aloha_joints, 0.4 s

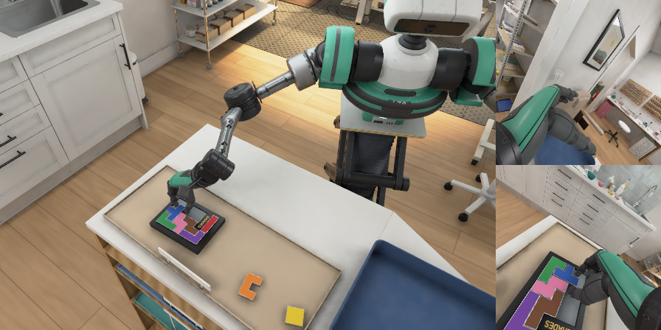R joints 51 60 -30 79 26 -110 111, 497 -579 35, 13 -7 -99, -41 -91 2, 13, tips 15 28 125, 15 67 126, 7 44 68, -10 42 60, -22 41 55. L joints 74 41 -25 130 32 -89 115, 517 129 429, 69 -67 -27, -72 -68 -14, 96, tips 15 12 123, 21 -106 124, 4 -106 125, -13 -107 122, -28 -104 102. Torso joints 235. Base. Camera 1082 -292 836, -69 -12 -71, -17 99 0
[1.287, 0.722, -0.444, 2.274, 0.560, -1.552, 2.013, 1.00, 0.015, 0.012, 0.123, 0.021, -0.106, 0.124, 0.004, -0.106, 0.125, -0.013, -0.107, 0.122, -0.028, -0.104, 0.102, 0.884, 1.040, -0.526, 1.381, 0.450, -1.927, 1.934, 0.13, 0.015, 0.028, 0.125, 0.015, 0.067, 0.126, 0.007, 0.044, 0.068, -0.010, 0.042, 0.060, -0.022, 0.041, 0.055, 0.235, 0.000, 0.000, 0.000]

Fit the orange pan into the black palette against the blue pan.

[1.287, 0.722, -0.444, 2.275, 0.561, -1.552, 2.013, 1.00, 0.015, 0.012, 0.123, 0.021, -0.106, 0.124, 0.004, -0.106, 0.125, -0.013, -0.107, 0.122, -0.028, -0.104, 0.102, 0.892, 1.043, -0.524, 1.387, 0.451, -1.936, 1.925, 0.25, 0.015, 0.018, 0.124, 0.015, 0.076, 0.125, 0.007, 0.044, 0.071, -0.010, 0.041, 0.066, -0.022, 0.041, 0.057, 0.235, 0.000, 0.000, 0.000]
